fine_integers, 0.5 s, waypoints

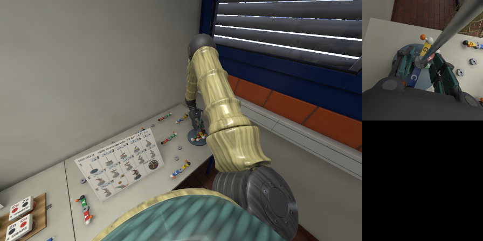R 526 -626 124, -62 13 -77, 21 98 0, 46. Base. Head -42 43. Camera 112 -57 842, 54 -49 -68, -67 -74 0
52568,-62577,12398,-2578,-24414,-953,4570,0,0,0,-7326,7500

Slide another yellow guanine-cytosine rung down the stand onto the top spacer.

61321,-60557,15870,-4704,-24151,-1715,4569,-2,1,-1,-7324,7500
